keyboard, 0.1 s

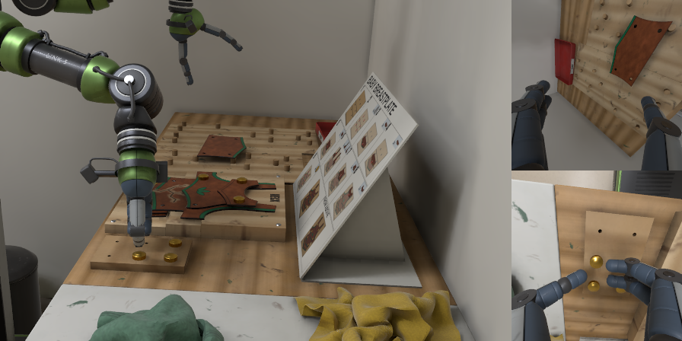R -167 437 873, 0 100 1, -15 -1 99, 24, tips 0 -21 129, 12 20 130, -12 20 130. L -97 257 1527, 58 81 11, -79 59 -15, 126, tips 0 75 145, 12 -74 147, -12 -74 147. Base. Camera 453, 1 33 94, 100 -4 0

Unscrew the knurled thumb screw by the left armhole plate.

R> d5 r2 w18 e11
